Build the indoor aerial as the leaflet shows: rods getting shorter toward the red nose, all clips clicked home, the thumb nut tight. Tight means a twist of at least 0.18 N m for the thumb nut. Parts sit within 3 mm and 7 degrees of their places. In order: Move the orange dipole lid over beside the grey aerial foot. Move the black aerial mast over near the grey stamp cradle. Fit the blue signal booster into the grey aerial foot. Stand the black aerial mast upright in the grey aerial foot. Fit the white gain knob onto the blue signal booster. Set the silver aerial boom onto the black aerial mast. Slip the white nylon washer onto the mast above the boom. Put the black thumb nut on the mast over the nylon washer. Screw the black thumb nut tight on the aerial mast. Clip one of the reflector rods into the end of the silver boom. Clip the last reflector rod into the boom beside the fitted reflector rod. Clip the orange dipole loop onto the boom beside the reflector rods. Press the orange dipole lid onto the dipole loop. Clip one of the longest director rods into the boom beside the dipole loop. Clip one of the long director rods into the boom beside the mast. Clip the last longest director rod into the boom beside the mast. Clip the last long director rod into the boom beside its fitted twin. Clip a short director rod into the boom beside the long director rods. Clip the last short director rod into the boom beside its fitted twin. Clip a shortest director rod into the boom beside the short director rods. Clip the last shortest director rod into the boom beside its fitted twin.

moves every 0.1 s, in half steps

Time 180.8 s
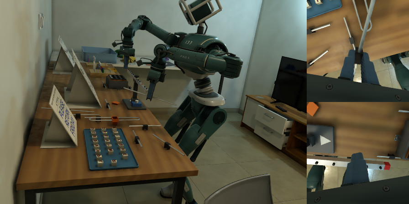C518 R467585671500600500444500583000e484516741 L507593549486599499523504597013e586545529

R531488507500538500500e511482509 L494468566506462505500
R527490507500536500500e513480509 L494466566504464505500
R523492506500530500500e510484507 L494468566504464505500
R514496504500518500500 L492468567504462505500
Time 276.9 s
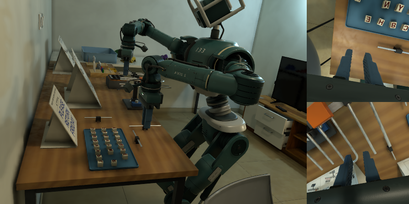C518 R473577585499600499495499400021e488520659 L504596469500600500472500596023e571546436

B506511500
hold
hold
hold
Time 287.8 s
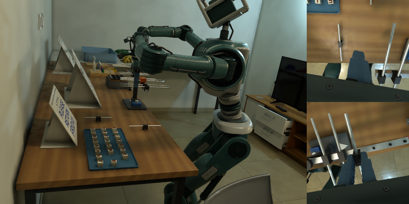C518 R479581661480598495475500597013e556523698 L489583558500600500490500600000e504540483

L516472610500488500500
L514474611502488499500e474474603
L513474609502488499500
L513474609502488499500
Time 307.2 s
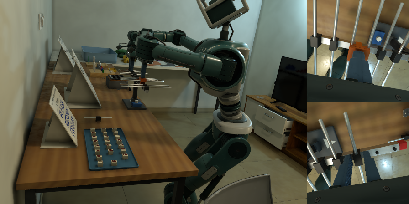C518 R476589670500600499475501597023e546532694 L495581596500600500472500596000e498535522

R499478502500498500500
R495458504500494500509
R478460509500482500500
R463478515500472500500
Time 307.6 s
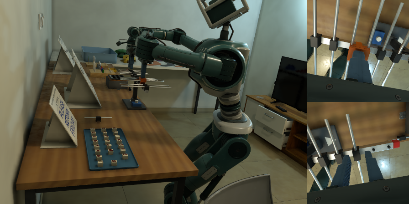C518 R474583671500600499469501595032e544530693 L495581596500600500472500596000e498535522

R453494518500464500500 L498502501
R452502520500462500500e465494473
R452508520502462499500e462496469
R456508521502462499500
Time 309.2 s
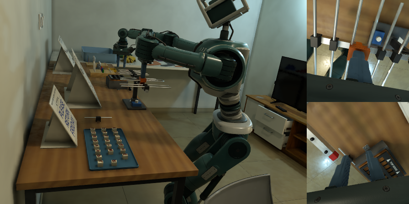C518 R459590696500600500401500515032e532536685 L495581596500600500472500596000e498535522

R539556547500462500500
R541574548500462500500
R544584550500462500500
R541580548500464500500
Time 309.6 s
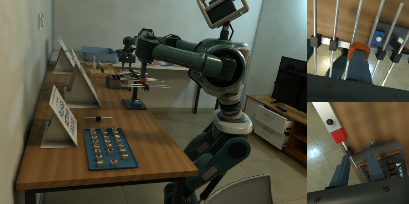C518 R467604706500600500401500488032e540541692 L495581596500600500472500596000e498535522

R534566538500470500500
R524548526500476500500
R513526515
R504510507500496500500
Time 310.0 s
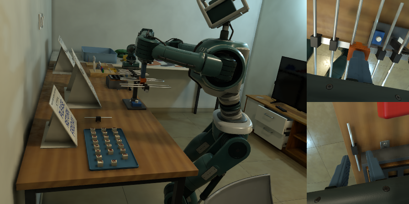C518 R473614712500600500404500471032e544546695 L495581596500600500472500596000e498535522

hold
hold
R506510505500504500500
R512524511500506500500
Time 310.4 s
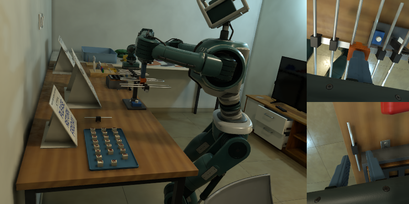C518 R473615712500600500404500472032e544546695 L495581596500600500472500596000e498535522

R511542509
R504550505e494514495
R500546500e488510493
R500536500e490510495
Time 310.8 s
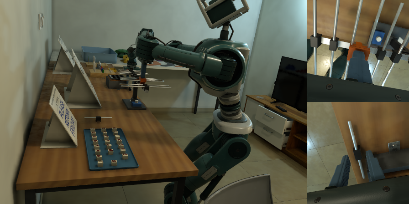C518 R475624714500600500404500474032e544549695 L495581596500600500472500596000e498535522

R499526498e497512497
R499518498
R498510501
R498504501
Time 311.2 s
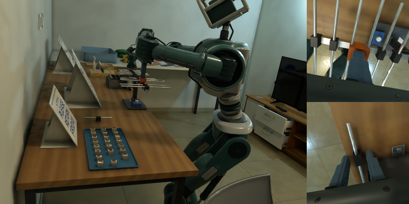C518 R475628714500600500404500474032e543551694 L495581596500600500472500596000e498535522

R500502500
R500502500500500500468
hold
hold
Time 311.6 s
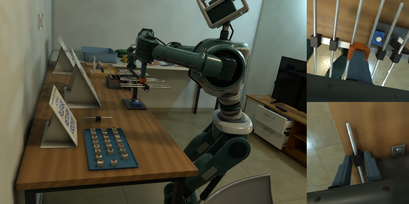C518 R475628714500600500404500473020e543551694 L495581596500600500472500596000e498535522

hold
hold
hold
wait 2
R506480492
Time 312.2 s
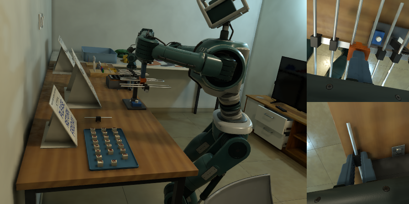C518 R475628714500600500404500473013e543551694 L495581596500600500472500596000e498535522

R514460483500502500500
R528450475498512501500
R540454474496522499500
R546458480496530499500
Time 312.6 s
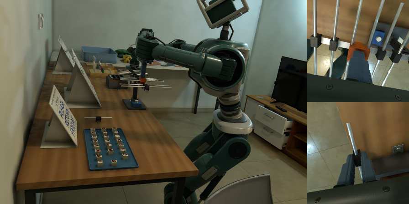C518 R480619709500600499402499481013e551546699 L495581596500600500472500596000e498535522

R546462485496536499500
R542466488494538500500
R540468488494538500500
R536468487494538500500
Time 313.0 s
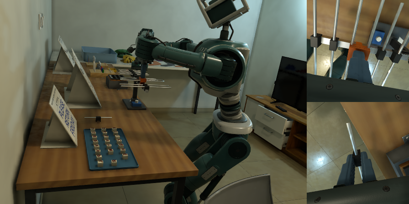C518 R488612706499600496400499504013e563544703 L495581596500600500472500596000e498535522

R527466484496538499500
R518466482496538501500
R511466480494538502500
R506466477494538502500
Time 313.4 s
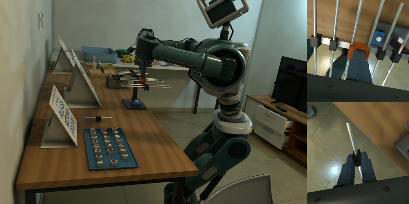C518 R493604702496600493406499535013e569543705 L495581596500600500472500596000e498535522

R501466475494538502500
R497466474497538503500e508488500
R495466474497538503500
R493466475495538504500
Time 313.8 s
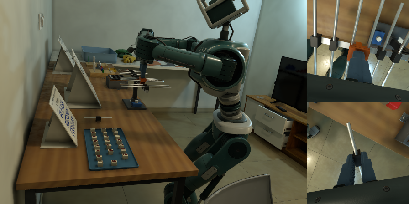C518 R493597697492599491419499559013e571541705 L495581596500600500472500596000e498535522

R488468474495538504500
R481468470497538503500
R471468467497538503500
R465470465497538505500
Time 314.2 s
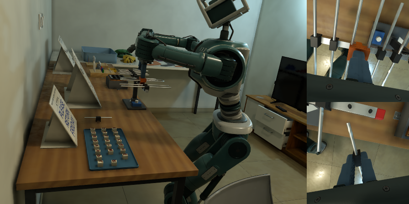C518 R489590691488599491439499579013e570540705 L495581596500600500472500596000e498535522

R458470464497538505500
R454470463497538505500
R452470464497538505500
R455474467497534505500
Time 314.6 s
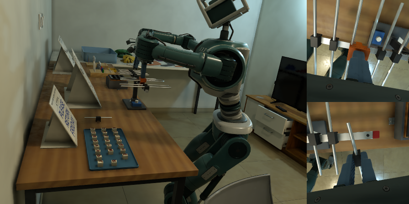C518 R480584683482598493463500593013e562537703 L495581596500600500472500596000e498535522

R463478473497528505500
R479488485499516502500
R492496494501506502500
Re502490499
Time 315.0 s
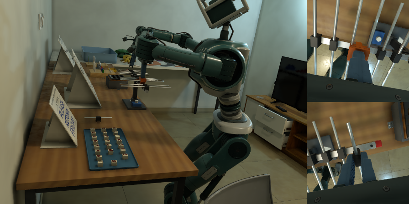C518 R475581679479598495476500597013e558536701 L495581596500600500472500596000e498535522

hold
hold
hold
R496512501499500498500
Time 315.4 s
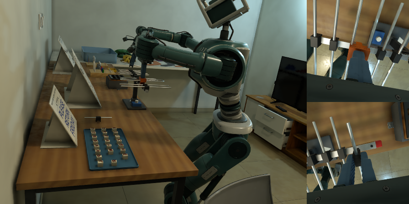C518 R475581679479598495476500597013e558535701 L495581596500600500472500596000e498535522

R492524500498498499500
R492530500
R496526501
R500518500
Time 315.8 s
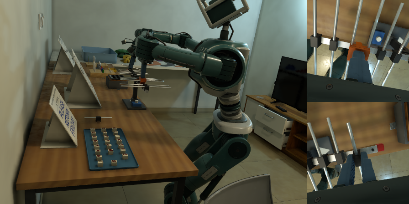C518 R474586679480598494475501597013e557536701 L495581596500600500472500596000e498535522

R500514500
R496508499
R493504498501500498500
R493502498502500493500
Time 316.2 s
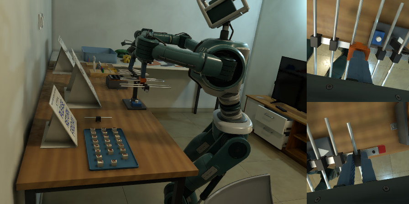C518 R473588679480598494475500597013e556536700 L495581596500600500472500596000e498535522

R496502499503500489500
R496504499504500484500
R498506499505500482500
R498510501507500481500
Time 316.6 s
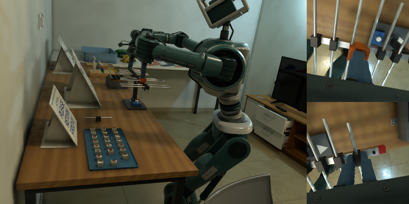C518 R473588679491600497475501597013e550535697 L495581596500600500472500596000e498535522

R498510501505500482500
R500506500502500487500
R500504500
hold
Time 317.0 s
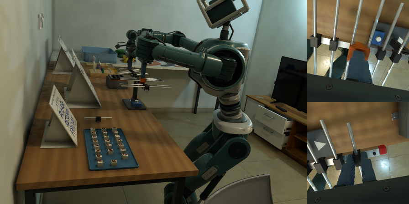C518 R473589679500600499475501597013e545535695 L495581596500600500472500596000e498535522

hold
R500510500 L500506500
R500518500 L500508500
R500522500 L500510500
R501528502 L500512500
